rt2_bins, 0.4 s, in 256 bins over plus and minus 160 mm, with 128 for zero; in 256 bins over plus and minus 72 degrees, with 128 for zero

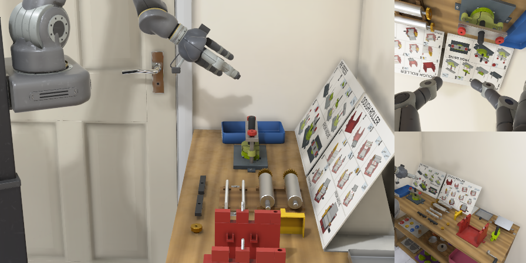R 615 33 1096, 73 -37 -57, 37 92 -12, 56, tips 0 -48 176, 30 124 157, 0 31 178, -30 124 157. Base. Camera -260 -1648 1551, 39 86 -32, 91 -41 0

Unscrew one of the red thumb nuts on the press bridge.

0 125 146 112 190 128 79 199 128 137 127 128 128 128 128 121 126 128 128 128 128 128 128
